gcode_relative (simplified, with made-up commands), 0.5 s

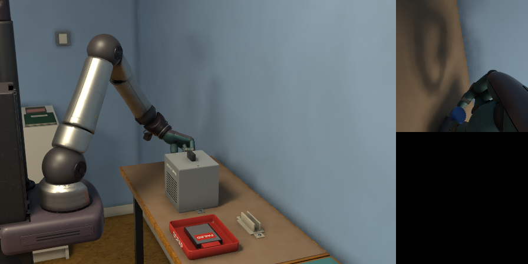R 486 199 898, 1 -69 -72, 100 6 -5, 10, tips 15 28 124, 15 63 125, 6 44 69, -10 40 61, -21 40 55. Camera -39 -1246 1493, 35 89 -29, 93 -36 1

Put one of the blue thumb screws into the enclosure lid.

G91 G1 X-9.5 Y-19.4 Z105.8 A12.0 B13.7 C25.5 S0.0
M100 (middle) 0.1 0.1 -4.2
M100 (ring) 0.1 1.0 -2.5
M100 (little) -1.1 0.9 -3.4
